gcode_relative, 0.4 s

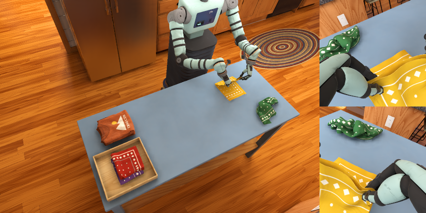R 564 -61 936, -21 44 -88, 97 0 -23, 0, tips 12 32 105, 16 43 106, 3 42 106. L 563 62 935, -21 -44 -87, -97 1 23, 0, tips 12 -33 105, 17 -44 106, 3 -43 106. Base. Camera 1244 -979 2098, -50 27 -82, 44 90 3

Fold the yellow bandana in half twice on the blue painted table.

T1 G91 G1 X18.7 Y0.6 Z-17.6 A0.0 B2.6 C0.1 S0.0
T2 G91 G1 X19.2 Y1.4 Z-18.4 A0.3 B2.8 C-0.2 S0.0
